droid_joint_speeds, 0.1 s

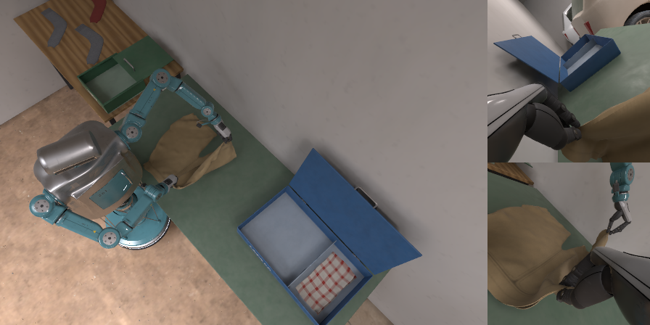R joints 69 -10 -93 87 62 -48 5, 276 239 112, -5 9 -99, -6 99 10, 0, tips 15 37 125, 21 51 126, 8 50 125. L joints 56 114 -84 101 142 -15 -49, 340 611 186, 17 1 -98, -98 -4 -17, 0, tips 16 -35 124, 22 -49 125, 5 -46 124. Torso joints 341. Base. Camera 920 -26 1827, -23 34 -91, 76 65 4

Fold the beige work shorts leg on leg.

[0.07, -0.05, 0.01, 0.09, 0.05, -0.10, 0.01, 1.00, 0.000, 0.000, 0.000, 0.000, 0.000, 0.000, 0.000, 0.000, 0.000, 0.43, 0.25, -0.25, 0.13, -0.13, -0.16, 0.00, 1.00, 0.000, 0.000, 0.000, 0.000, 0.000, 0.000, 0.000, 0.000, 0.000, 0.005, 0.000, 0.000, 0.00]
